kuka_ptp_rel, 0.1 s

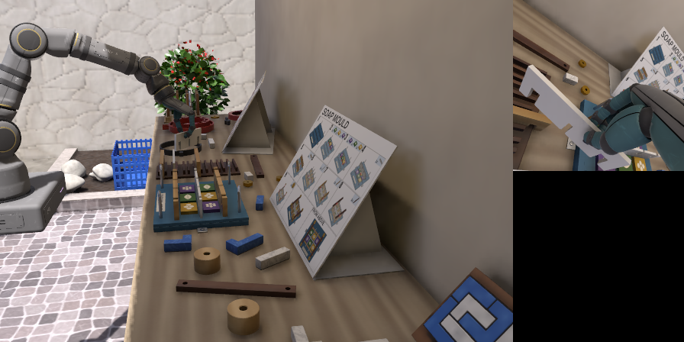R joints -41 21 -26 93 -25 43 60, 552 109 154, 0 0 -100, 89 -45 0, 2, tips 12 32 104, 17 47 105, 3 46 104. Torso joints 533. Base. Camera 531 -1267 490, 16 93 -32, 98 -17 0

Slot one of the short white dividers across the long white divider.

PTP_REL {A1 0.05, A2 0.58, A3 -1.04, A4 -0.42, A5 -0.08, A6 1.55, A7 2.50}
GRIP(0.6)
